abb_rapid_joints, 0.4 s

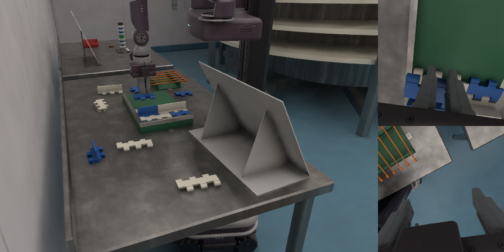R joints 70 16 11 110 0 43 -70, 185 -525 376, 0 0 -100, 0 -100 0, 94. L joints -9 33 57 89 19 1 97, 341 142 103, 0 0 -100, -95 -30 0, 18. Torso joints 917. Base. Camera 254 1313 520, -7 -89 -44, -100 8 0
T_ROB_R: MoveAbsJ [69.7,16.4,11.3,109.8,0.0,42.5,-69.7], vmax, fine, tool0;
T_ROB_R: g_MoveTo 94.0;
T_ROB_L: MoveAbsJ [-9.0,33.4,57.0,88.7,19.0,1.0,97.4], vmax, fine, tool0;
T_ROB_L: g_MoveTo 17.6;
Set_torso [916.5];
Set_base [0.0,0.0,0.0];

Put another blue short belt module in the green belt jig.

T_ROB_L: MoveAbsJ [-15.6,44.7,52.3,82.4,22.2,0.7,100.8], vmax, fine, tool0;
T_ROB_L: g_MoveTo 0.0;
